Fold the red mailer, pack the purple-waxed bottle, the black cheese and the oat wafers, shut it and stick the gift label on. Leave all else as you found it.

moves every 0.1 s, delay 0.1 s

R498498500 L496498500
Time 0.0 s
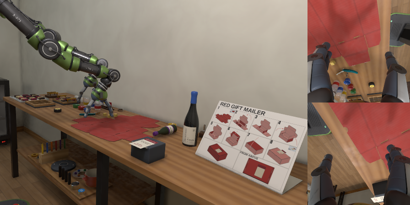C510 R426581575500600500588500547126t500425646i512574647m488574647e369495545 L401570621500600500412500453126t500575645i512426647m488426647e338478621

hold
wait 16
R496501501500500499500t500501500i500499500m500499500 L497500501501498499500
R486512507501500493500t500509500i500491500m500491500 L502510505504490494500
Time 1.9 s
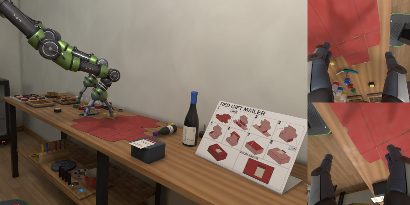C510 R426581575500600500588500547126t500425646i512574647m488574647e369495545 L401570621500600500412500453126t500575645i512426647m488426647e339477621

R474523514502500487500t500512500i500488500m500488500 L506521509508480489500
R461529517504500482500t500511499i500489499m500489499 L507528512510472485500
R453526517505500480500t500510499i500490499m500490499 L504528513510467483500
R448518513507500480500t500511500i500489500m500489500 L498523512508465483500
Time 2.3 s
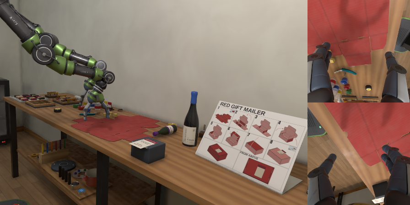C510 R419588579513599502588488547105t500438646i512560647m488560647e353507541 L404577624509599509424513437126t500575645i512426647m488426647e330489620

R444510509508501481500t500512500i500488500m500488500 L492517510506464483500
R441500503509501482500t500512500i500488499m500488499 L484510507503464484500
R439491498510501482500t500512495i500488494m500488494 L476503504501464484500
R438481493511502483500t500512490i500487489m500487489 L468495501498464485500
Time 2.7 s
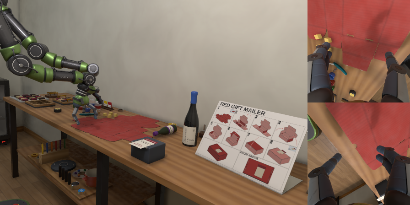C510 R405591582530595509584469545080t500450645i512548646m488548646e335517533 L403582627519596520452527417126t500575645i512426647m488426647e318501619

R437471489512502484500t500513485i500487486m500487486 L461488498495464485500
R437461484513502485500t500505498i500498500m500498500 L455479495493464486500
R438453480513502485500t500511496i500493498m500493498 L450472492490465486500
R441446477514502487500t500502498i500500499m500500499 L445464488488466486500
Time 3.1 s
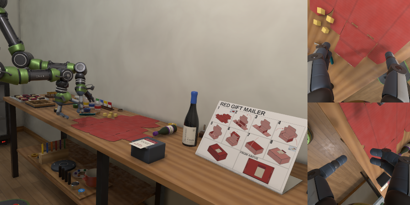C510 R386584579547586519577449538051t500465634i512533635m488533635e311522515 L393580627525593526492529405126t500575645i512426647m488426647e295515617

R447444477513502489500t500509495i500493495m500493495 L441458485485467487500
R463456482510501492500t500514493i500489495m500489495 L439450482483469487500
R479474490t500497500i500503500m500503500 L440448481483472488500
Rt500493499i500504498m500504498 L456459486487480491500
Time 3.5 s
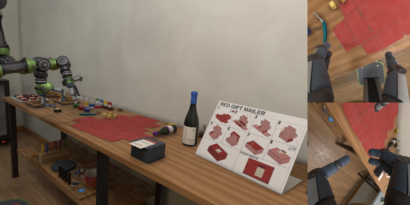C510 R369568572558576529571435529034t500475630i512527633m488527633e295518494 L375568623529593523530513406126t500575645i512426647m488426647e269521613

L474476492
Rt500496499
L498497499
hold
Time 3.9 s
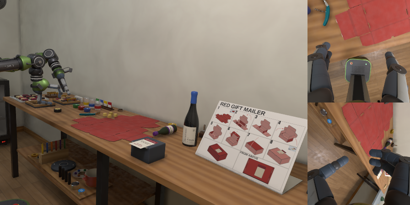C510 R367565571559574531569433527045t500469630i512530631m488530631e293517492 L364558619533593518547500412126t500575645i512426647m488426647e254522611

hold
hold
hold
R498499500 L498499500
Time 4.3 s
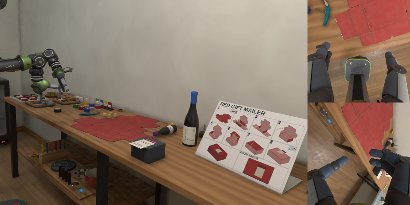C510 R368565571559574531570433527046t500468630i512531631m488531631e293517492 L364558619533593518547500412126t500575645i512426647m488426647e254522611

R498499500 L498499500
hold
hold
hold
B503495503
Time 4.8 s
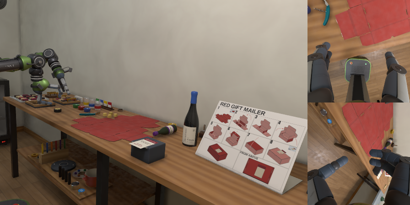C510 R367565571559574531570434527046t500468630i512531631m488531631e293517491 L364557619533593518547500412126t500575645i512426647m488426647e254522611

B507486507
B513475513
B518465518
B523457522
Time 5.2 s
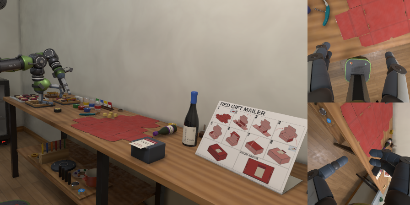C510 R372564570559574532568433529046t500468630i512531631m488531631e303517487 L367557618533593518549499413126t500575645i512426647m488426647e260522605

B526450525
B529445528
B531441531
B532439532
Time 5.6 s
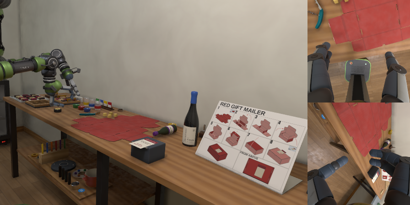C510 R389565565556574536567433533046t500468630i512531631m488531631e322517478 L382557612532593521555500416126t500575645i512426647m488426647e272522594

B532440532
B531442530
B530446528
B526450525
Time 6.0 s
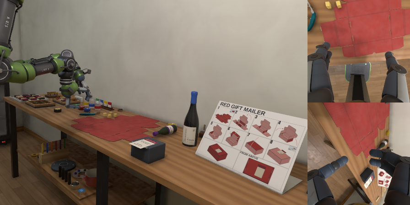C510 R411565560552574541564433539046t500468630i512531631m488531631e353517468 L400557607529593523562500422126t500575645i512426647m488426647e292522578

B522457522
B518466518
B513476513
B507486508
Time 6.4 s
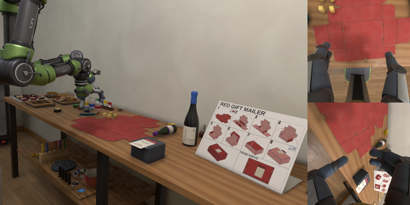C510 R430565558549575545561434544046t500468630i512531631m488531631e379517462 L415558603528593526567500426126t500575645i512426647m488426647e310522567

hold
hold
hold
hold
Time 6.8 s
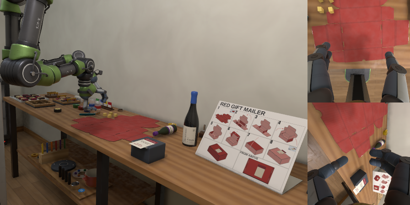C510 R431565558549574545560433544046t500468630i512531631m488531631e380517462 L415557604528593526568500427126t500575645i512426647m488426647e311522567

hold
hold
hold
hold
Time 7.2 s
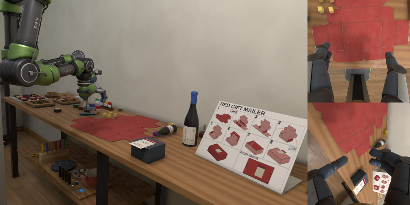C510 R431565558549574545560433544046t500468630i512531631m488531631e380517462 L415557604528593526568500427126t500575645i512426647m488426647e311522567

R498499499
hold
hold
hold
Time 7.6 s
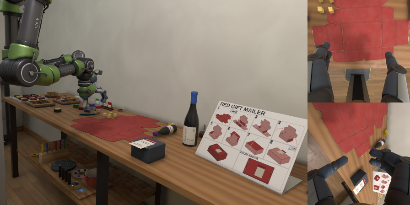C510 R431565558549574545560433544046t500468630i512531631m488531631e380517462 L416557604528593526568500427126t500575645i512426647m488426647e311522567

hold
R500501499 L500501499
R499507500e500507500 L499506499e500507500
R499514500e500514500 L499514500e500514500
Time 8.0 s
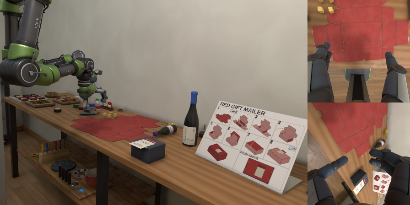C510 R431565558549574545560433544046t500468630i512531631m488531631e380517462 L416558604528593526568500427126t500575645i512426647m488426647e311522567

R499518500e500520500 L499518500e500520500
R499515499e500518500 L499516500e500518500
hold
hold
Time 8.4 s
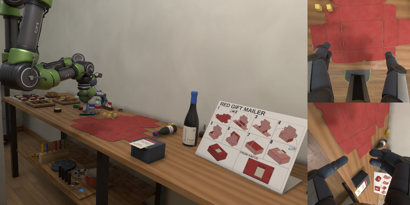C510 R431570558549574545560433544046t500468630i512531631m488531631e380522462 L416562604528593526568500427126t500575645i512426647m488426647e311526567

hold
R499500500
hold
hold
L507517510496497503500
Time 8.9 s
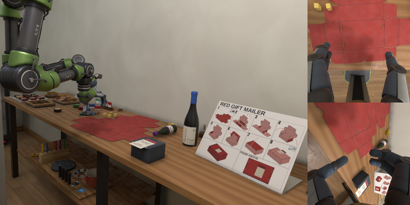C510 R431571558549574545560433544046t500468630i512531631m488531631e380523462 L416563604528593526568500427126t500575645i512426647m488426647e311527567

L514535521493494506500
L521551531490492509500
L523557535489491510500
L524558536488491510500
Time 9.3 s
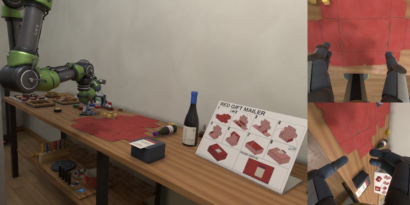C510 R431571558549574545560433544046t500468630i512531631m488531631e380523462 L420574610520596520572499431126t500575645i512426647m488426647e318528570

L523558536488491510500
L523558536488490510500
L522557535489491510500
L518553530491492509500
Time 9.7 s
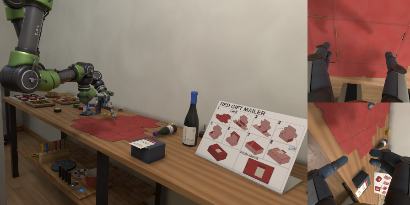C510 R431571558549574545560434544046t500468630i512531631m488531631e380523462 L428595622506600507580499440126t500575645i512426647m488426647e339524583

L514547524493494507500
L508538514495496504500
L503529507
L499518501
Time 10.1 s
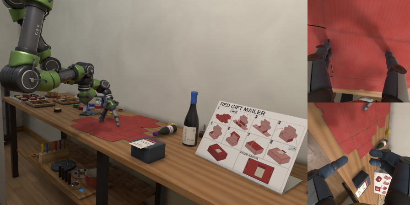C510 R431571558549575545560434544046t500468630i512531631m488531631e380523462 L432607629500600500583500444126t500575645i512426647m488426647e350518592

hold
L497510499500500500500m500502501
Li500502501
hold
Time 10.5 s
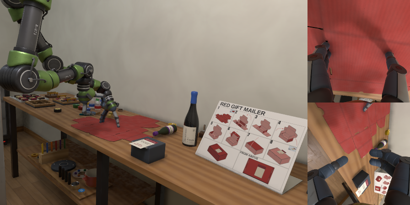C510 R431570558549574545560433544046t500468630i512531631m488531631e380523462 L432608629500600500583500445126t500576645i512424646m488424646e353516595

Li500503501m500503501
L496509498
L494510489500504500500m500504502
L492510479500508500500t500499501i500504502
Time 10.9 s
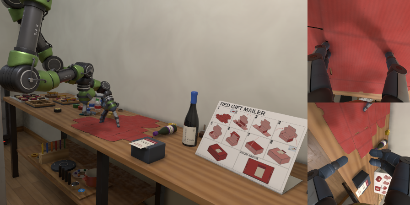C510 R431571558549574545560433544046t500468630i512531631m488531631e380523462 L432608629500600501583500444126t500576645i512425646m488424646e353516594

L489510469499512500500
L486509462499513501500t500498501m500506503
L485509460499514501500i500507503m500507503
L485509459499514501500t500496501m500509503
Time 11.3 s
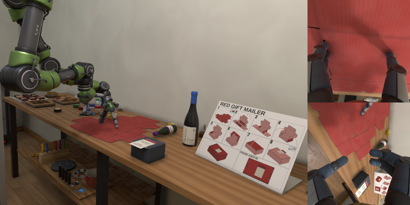C510 R431571558549575545560434544046t500468630i512531631m488531631e380523462 L431608622501600501577500436126t500578645i512422645m488422645e350519591

L483509464499511501500i500508503
L481509469499508501500t500495502i500509504m500510504
R500500500 L479509475m500510504
L478509479t500494503i500509504m500511504
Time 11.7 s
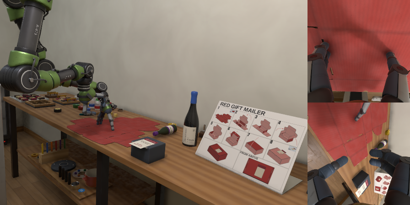C510 R431571558549574545560433544046t500468630i512531631m488531631e380523462 L427608612501600502569500428126t500578644i512424646m488423645e344522584

L481509484i500509503
Lt500493503i500509503m500511504
Lt500492503i500509503
hold
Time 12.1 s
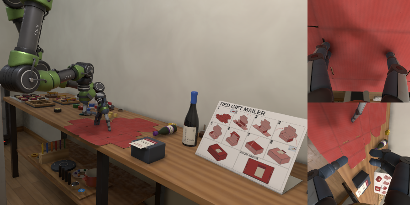C510 R431571558549574545560433544046t500468630i512531631m488531631e380523462 L425608609501600502569501427126t500578644i512426647m488425646e341524582

Lt500491504m500511504
Li500509503
R497502498 Lt500491504
R489514493503499497500 Lt500490504
R480528486506498493500
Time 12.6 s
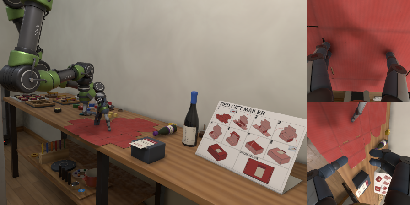C510 R431571558549574545560433544046t500468630i512531631m488531631e380523461 L425608609501600502569501427126t500577645i512426647m488425646e341524582

R472540481509497491500 Lt500489504m500512504
R469545478511496489500
R469547478511496490500 Lt500489504
R471548480511496490500 Lt500489504
